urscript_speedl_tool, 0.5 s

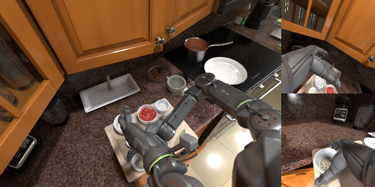R -32 773 194, -9 83 -55, -99 0 16, 81, tips 12 -20 98, 18 95 101, 3 95 101, -11 97 99, -23 92 83. L -5 354 208, 18 40 90, 97 8 -23, 81, tips 13 10 103, 18 -89 104, 3 -89 105, -11 -90 102, -24 -88 86. Camera 1752, -3 79 61, 100 4 0

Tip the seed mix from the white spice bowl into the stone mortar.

speedl(in_tool([-0.002, 0.000, 0.002, 0.00, -0.01, 0.00]), a=5) # right
rq_move(0) # right
set_thumb([0.001, 0.001, 0.000]) # right
set_index([0.001, 0.003, -0.003]) # right
set_middle([0.002, 0.000, 0.001]) # right
set_ring([0.000, 0.000, 0.000]) # right
set_little([0.000, 0.000, 0.000]) # right
speedl(in_tool([0.000, 0.000, 0.000, 0.00, 0.00, 0.00]), a=5) # left
rq_move(0) # left
set_thumb([0.000, 0.000, 0.000]) # left
set_index([0.000, 0.000, 0.000]) # left
set_middle([0.000, 0.000, 0.000]) # left
set_ring([0.000, 0.000, 0.000]) # left
set_little([0.000, 0.000, 0.000]) # left
